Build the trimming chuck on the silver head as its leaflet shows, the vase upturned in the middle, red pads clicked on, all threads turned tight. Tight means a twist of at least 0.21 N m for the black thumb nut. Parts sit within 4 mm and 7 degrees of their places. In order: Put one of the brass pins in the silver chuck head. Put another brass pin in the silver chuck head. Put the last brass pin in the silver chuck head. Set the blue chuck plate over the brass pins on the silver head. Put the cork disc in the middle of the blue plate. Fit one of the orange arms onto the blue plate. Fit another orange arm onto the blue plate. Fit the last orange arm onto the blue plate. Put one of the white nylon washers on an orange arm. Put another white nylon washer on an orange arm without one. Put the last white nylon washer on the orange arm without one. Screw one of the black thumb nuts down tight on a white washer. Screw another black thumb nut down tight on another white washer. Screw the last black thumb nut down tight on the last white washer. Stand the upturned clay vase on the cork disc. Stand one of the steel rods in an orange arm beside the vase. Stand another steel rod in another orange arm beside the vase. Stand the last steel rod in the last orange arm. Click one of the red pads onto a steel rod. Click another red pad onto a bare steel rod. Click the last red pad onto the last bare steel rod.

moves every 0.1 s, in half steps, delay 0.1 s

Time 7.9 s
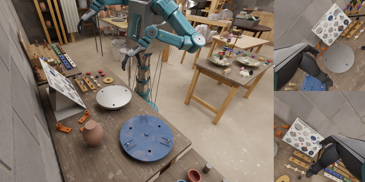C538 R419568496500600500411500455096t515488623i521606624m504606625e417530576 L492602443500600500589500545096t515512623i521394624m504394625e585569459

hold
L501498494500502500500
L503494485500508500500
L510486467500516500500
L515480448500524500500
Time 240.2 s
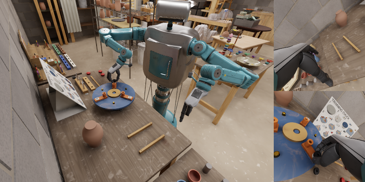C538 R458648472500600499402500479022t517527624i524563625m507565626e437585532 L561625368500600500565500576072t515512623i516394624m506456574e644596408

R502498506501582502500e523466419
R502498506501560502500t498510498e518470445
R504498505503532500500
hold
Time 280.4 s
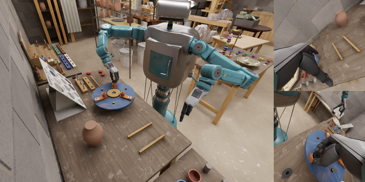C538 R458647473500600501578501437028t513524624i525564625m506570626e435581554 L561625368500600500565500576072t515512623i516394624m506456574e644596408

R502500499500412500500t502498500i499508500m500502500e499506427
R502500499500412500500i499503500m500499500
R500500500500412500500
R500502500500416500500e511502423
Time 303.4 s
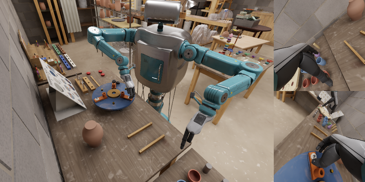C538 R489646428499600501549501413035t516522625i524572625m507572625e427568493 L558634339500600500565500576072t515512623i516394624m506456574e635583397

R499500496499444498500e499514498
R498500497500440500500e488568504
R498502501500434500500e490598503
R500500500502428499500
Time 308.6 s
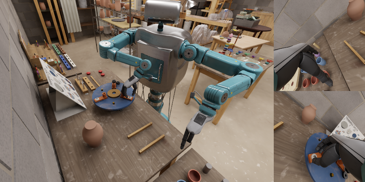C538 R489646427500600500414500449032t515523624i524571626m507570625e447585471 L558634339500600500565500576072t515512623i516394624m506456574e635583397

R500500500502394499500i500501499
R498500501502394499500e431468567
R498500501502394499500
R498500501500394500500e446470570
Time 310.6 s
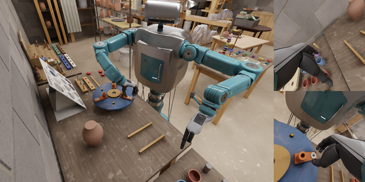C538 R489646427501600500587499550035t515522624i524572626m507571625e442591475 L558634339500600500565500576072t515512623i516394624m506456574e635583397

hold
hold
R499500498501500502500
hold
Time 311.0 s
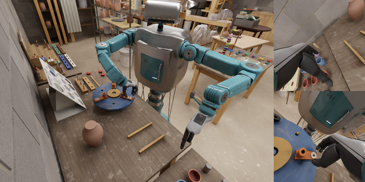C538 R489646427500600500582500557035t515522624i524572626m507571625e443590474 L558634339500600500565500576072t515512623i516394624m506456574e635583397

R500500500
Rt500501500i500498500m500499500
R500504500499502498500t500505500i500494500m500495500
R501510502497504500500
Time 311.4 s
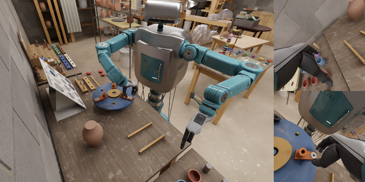C538 R489646427500600500583500556031t515523624i524569626m507570625e443591474 L558634339500600500565500576072t515512623i516394624m506456574e635583397

R501510502498514501500t500504500i500494500m500495500
R501504502500526500500t500504500i500494500m500495500
R500500500500548500500i500494500m500495500e466498532
R498500501500572500500t500504500i500494500m500495500
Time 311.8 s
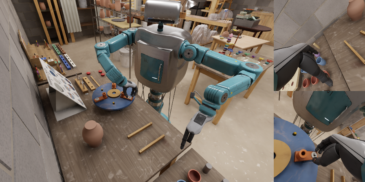C538 R490648427499600500592501539019t516528624i524562626m507563625e439591478 L558634339500600500565500576072t515512623i516394624m506456574e635583397

R498500501499590498500t500504500i500494500m500495500e441490564
R500500500499600498500t500504500i500494500m500495500
R500498500499598498500t499504500i500494500m500495500
R500498500499588498500t499504500i500494499m500495500e468456543
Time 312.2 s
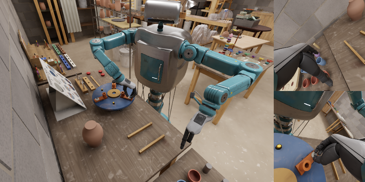C538 R489648427499600500596501472008t515533624i524555626m507557625e428588491 L558634339500600500565500576072t515512623i516394624m506456574e635583397

R500500500499580498500t500504500m500495500
R500500500499574498500t500504500m500495500e490442516
R501500502500568497500t500505500e496450508
R501500502500566497500t500505500
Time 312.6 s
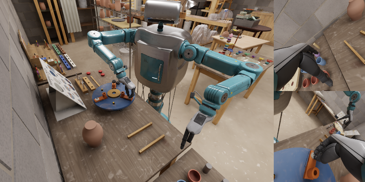C538 R489648428499600500568500426000t515538624i524551625m507551626e426577494 L558634339500600500565500576072t515512623i516394624m506456574e635583397

R501500502502572499500t500505500
R500500500500582500500t500501499i499500500m500498499
R500500497497592500500t501505498i499498499m500496498
R500498497497600500500t501505498e529544457
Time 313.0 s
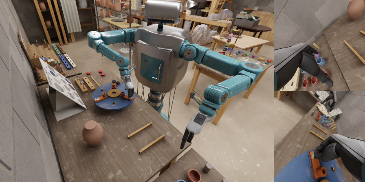C538 R489648428500600500517500401000t515540624i524550625m507550625e426583493 L558634339500600500565500576072t515512623i516394624m506456574e635583397

R500498497500606500500t501504499i500498500
R500500497500608500500t501503499i500499500m499499499e559534426
R499502498501608502500t501504499
R500500500501608502500t501508497i499497498m499497498e576522428
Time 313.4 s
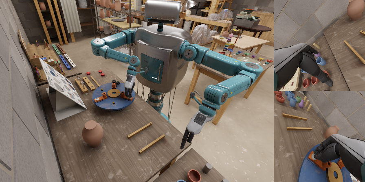C538 R489648427501600499444500417000t515540624i524550625m506550625e437590480 L558634339500600500565500576072t515512623i516394624m506456574e635583397

R501500502501610502500t501509497i499496499m500496498e578486428
R500502500501610502500t501510497m500495498e576482438
R500500500501600502500t501510497m500494498e567494452
R503500500503582500500t501510496i498495498m499493497e552492466
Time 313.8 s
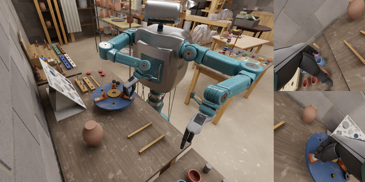C538 R489647427500600499402500480000t515542624i524550625m507551625e451589468 L558634339500600500565500576072t515512623i516394624m506456574e635583397

R504500502503558500500e534484478
R504500502503530500500
hold
hold
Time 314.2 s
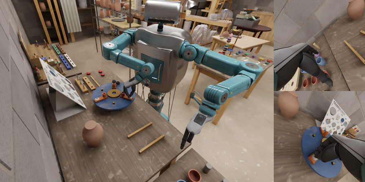C538 R489647427499600499400500507000t515543623i523549625m507551626e456587465 L558634339500600500565500576072t515512623i516394624m506456574e635583397

R504502502502498499500
R504500502502494499500t501505498i499500499m499498498
R503496500502480499500t501492500i501511501m500510499
R501492502502464499500t500482502i501515501m500519500e480494510
R498494501503442500500t500480502i501516501m500516501e468506520
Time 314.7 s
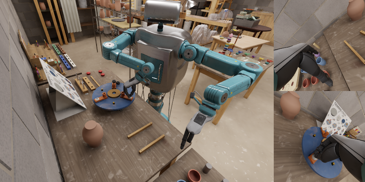C538 R489647427500600499400500496000t515540623i524555625m506555625e454586466 L558634339500600500565500576072t515512623i516394624m506456574e635583397

R498498501500422500500t500486501i500513500m500512501e454508531
R500500500500406500500
R500500500500398500500
R500500500500394500500
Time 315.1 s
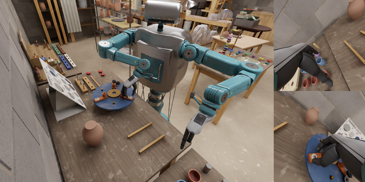C538 R489646427500600500419500441033t515523625i524570626m506571626e443584474 L558634339500600500565500576072t515512623i516394624m506456574e635583397

R498500501500394500500e431464567
R498500501500394500500
R500500500502394499500
R500500500502394499500e458462563
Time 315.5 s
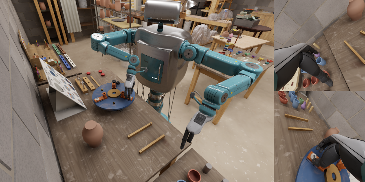C538 R489647428499600500484500401034t515522625i524571626m506571626e430578488 L558634339500600500565500576072t515512623i516394624m506456574e635583397

R498500501502398499500
R499498498500416497500
R498498497500436497500
R498498497500448497500
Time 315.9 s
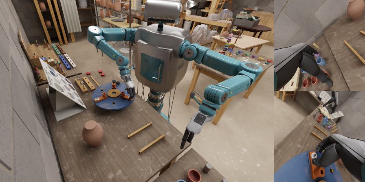C538 R489647428499600500549500413034t515522625i524571626m506571626e428568493 L558634339500600500565500576072t515512623i516394624m506456574e635584397

R498498497500450500500e510484490
R499500496498446501500e490540503
R500500497500442500500e484584505
R498500501502440499500e490596503
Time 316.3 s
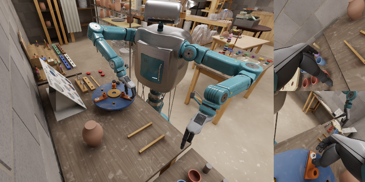C538 R489646427499600500578500438034t515522625i524571626m506571626e427574492 L558634339500600500565500576072t515512623i516394624m506456574e635583397

R500500500500430500500e506594488
R500502500500412500500
R500502500500398500500
R500500500500394500500
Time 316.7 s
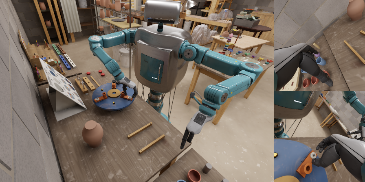C538 R489646427500600500599500489034t515522625i524571626m506571626e431589486 L558634339500600500565500576072t515512623i516394624m506456574e635583397

R503500500498402501500e562504431
R502500499500420503500
R499500498500444503500
hold
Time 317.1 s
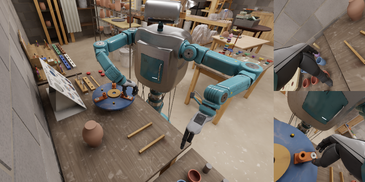C538 R489646427501600500586500551034t515522625i524571626m506571626e442590475 L558634339500600500565500576072t515512623i516394624m506456574e635584397

R500500500500492503500
R500500500
hold
R500502500500502500500t500506500i500494500m500494500
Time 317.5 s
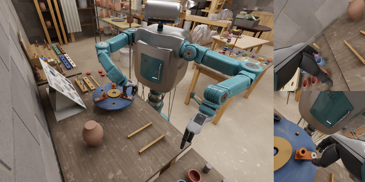C538 R489646427500600500582500557034t515522625i524571626m506571626e443590474 L558634339500600500565500576072t515512623i516394624m506456574e635584397

R500508500500504500500
R500510500500510500500t500506500i500493500m500494500
R502506499500522500500t500505500i500493500m500494500
R500502500500540500500t500505500i500493500m500494500e471498525
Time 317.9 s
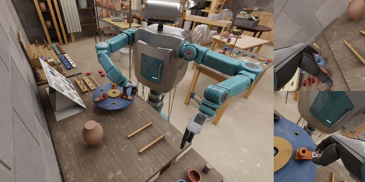C538 R489648427500600500585500553021t515528625i524564626m506565626e442591475 L558634339500600500565500576072t515512623i516394624m506456574e635584397

R500502500500566500500t500504500i500493500m500494500
R500500500500586500500t500505499i500493499m500493499
R498500501499600498500t500505500i500493499m500494499e442484566
R498500501499600498500i500494500m500494500
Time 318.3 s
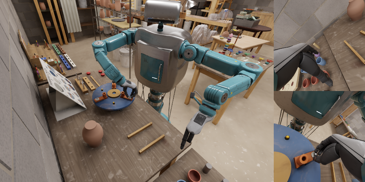C538 R489648427499600500600501504007t516534624i524555626m506557626e431589486 L558634339500600500565500576072t515512623i516394624m506456574e635583397

R500498500499592498500t500504500m500495500e463458550
R500500500499584498500t500505500m500496500e476442534
R500500500499574498500t500505500
R500500500499568498500t499505500e498444507
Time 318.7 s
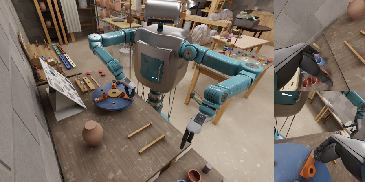C538 R489648427499600500582501443000t516539625i524551626m506551625e426578494 L558634339500600500565500576072t515512623i516394624m506456574e635584397

R500500500500564500500t500503499i499496499m500498499
R501502502502566499500t501506497i498494498m500497498
R500502500502576499500
R500500497499588498500t501507498i499495498m500496499
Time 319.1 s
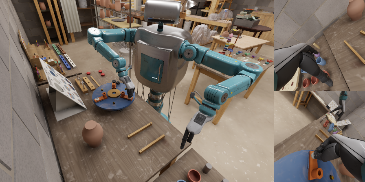C538 R489648428499600501546501411000t515541624i523548625m507550625e426577494 L558634339500600500565500576072t515512623i516394624m506456574e635584397

R500500497497598500500
R500500497498604501500t501507498i500500499m499497499e538540445
R500500497498608501500
R500500497498608501500t502509497i499499499m499497498e566532425
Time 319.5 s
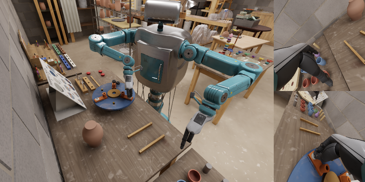C538 R489648428500600500477500403000t514541624i524548624m506549625e432586484 L558634339500600500565500576072t515512623i516394624m506456574e635583397

R500502500501608502500t502510496i498497499m500496497
R501504502501608502500t502511496i498496499m500495497e577514429
R501502502501608502500t502511496i498492498m499493497e576488435
R500502500501606502500t502511496m499493497e573494448
